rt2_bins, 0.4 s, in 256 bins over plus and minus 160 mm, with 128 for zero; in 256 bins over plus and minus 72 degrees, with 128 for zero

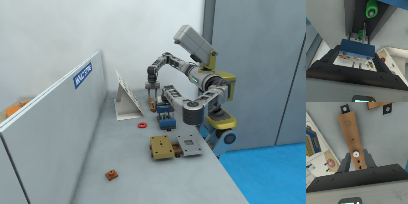R 355 -244 73, 0 0 -100, -100 1 0, 39. L 313 0 83, 0 -63 -78, 100 0 0, 96. Base. Camera 524 1054 568, -12 -92 -38, -99 14 -3

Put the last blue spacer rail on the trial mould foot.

0 128 128 128 128 128 128 165 128 127 104 128 128 128 56 128 128 128
